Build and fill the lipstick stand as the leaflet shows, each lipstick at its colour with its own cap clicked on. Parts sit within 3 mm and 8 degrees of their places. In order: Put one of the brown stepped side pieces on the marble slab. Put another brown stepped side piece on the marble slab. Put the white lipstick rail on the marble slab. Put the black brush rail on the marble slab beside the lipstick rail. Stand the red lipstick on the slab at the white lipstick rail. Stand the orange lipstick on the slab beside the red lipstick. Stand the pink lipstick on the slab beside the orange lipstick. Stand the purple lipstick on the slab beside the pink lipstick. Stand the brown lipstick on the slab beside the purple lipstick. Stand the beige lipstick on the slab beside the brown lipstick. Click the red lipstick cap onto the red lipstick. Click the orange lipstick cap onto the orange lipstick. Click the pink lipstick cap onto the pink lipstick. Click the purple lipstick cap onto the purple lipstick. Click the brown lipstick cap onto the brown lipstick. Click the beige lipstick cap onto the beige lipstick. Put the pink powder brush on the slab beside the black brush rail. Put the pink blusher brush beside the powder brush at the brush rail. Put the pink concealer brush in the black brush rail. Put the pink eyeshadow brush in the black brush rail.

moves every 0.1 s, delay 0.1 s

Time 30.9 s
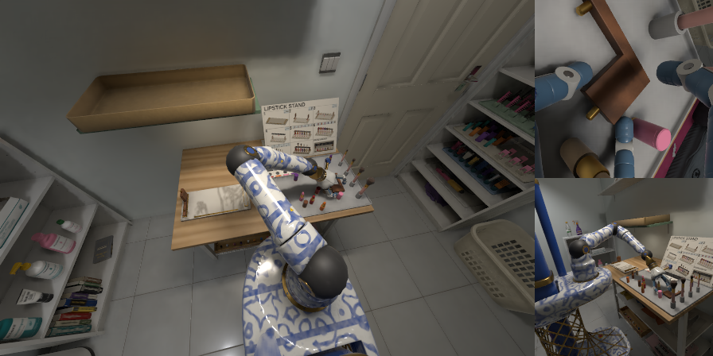C553 R592682372570571508545465418061t500462647i533519647m467520647e488593335 E489554

Rt500499500
Rt500499500
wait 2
R500501500t500502500i498499500m502499500
Rt500505500i496497500m505497500
R500502500
Rt500505500i496498500m505497500
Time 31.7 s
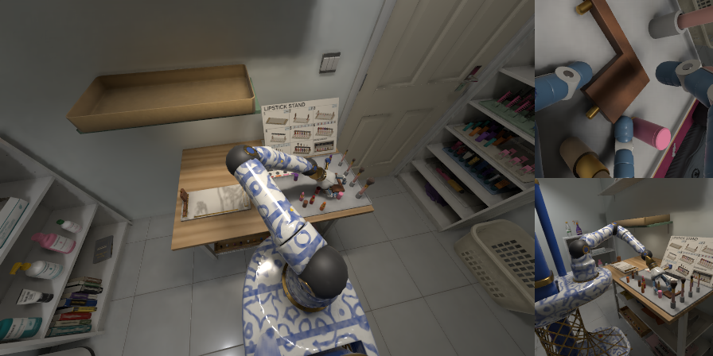C553 R592682372570571508545465418054t500465647i531517646m470517647e488593335 E489554

Rt500505500i496498500m505497500
Rt500502500i496498500m501500500
Rt500499500i496498500
Ri496498500
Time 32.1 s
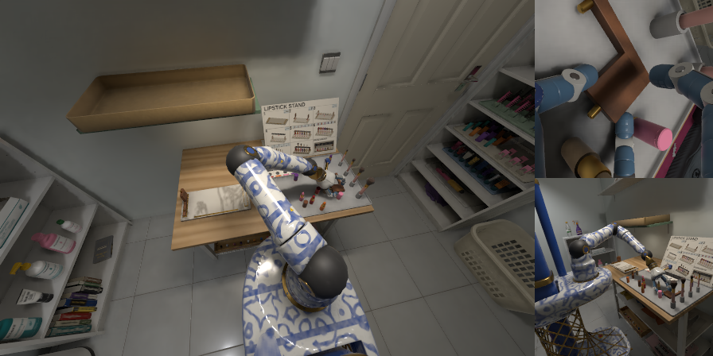C553 R592682372570571508545465418049t500467647i526515646m472517647e488593335 E489554

Rt500499500i496498500
Ri496498500
Ri496498500
Ri496497500
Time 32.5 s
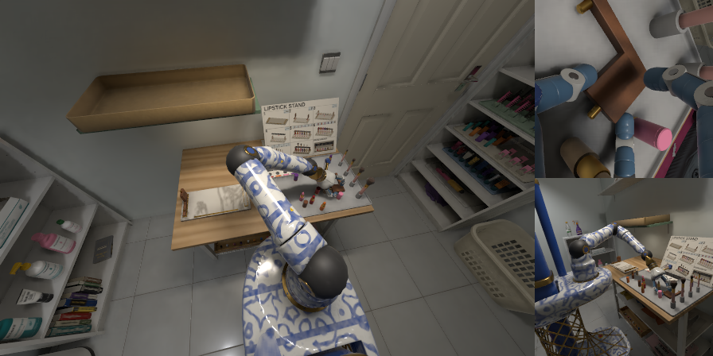C553 R592682372570571508545465418046t500466647i522513646m471517647e488593335 E489554

Ri496497500
Ri496497500
Ri496498500
Ri496498500
